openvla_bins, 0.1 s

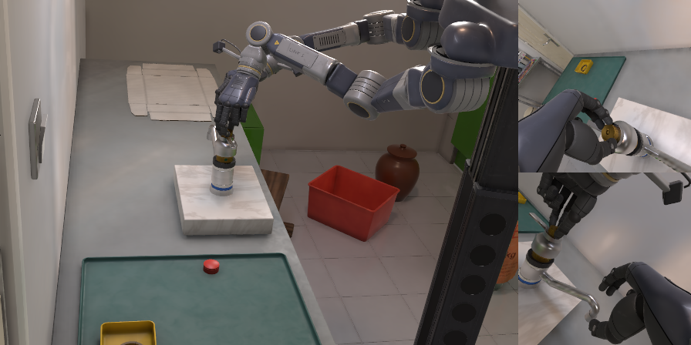R -75 -172 1776, -40 88 26, -76 -15 -64, 46, tips 15 16 124, 24 77 126, 6 78 126, -10 40 67, -22 40 59. L -78 -109 1616, -11 88 46, 41 -38 83, 20, tips 15 -29 124, 23 -64 125, 6 -65 125, -10 -41 65, -21 -39 59. Base. Camera 884, 11 -88 -46

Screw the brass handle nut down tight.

128 128 128 128 128 128 122 128 128 128 128 128 128 128 128 128 128 128 128 128 128 128 128 128 128 128 128 128 9 128 127 127 128 129 128 128 129 127 128 128 128 128 128 128 128 128 128
